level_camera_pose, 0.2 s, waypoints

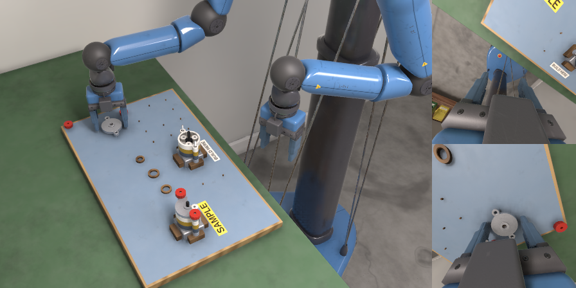R -297 958 1075, 1 100 -1, -99 1 -17, 70. L 153 867 880, 0 100 0, -81 0 59, 67. Base. Camera 1004, 0 70 72, 100 0 0
R426740519501600499401501483070 L538717470500600500419500559067 B500500500

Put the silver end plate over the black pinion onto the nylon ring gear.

R426741519501600499401501483070
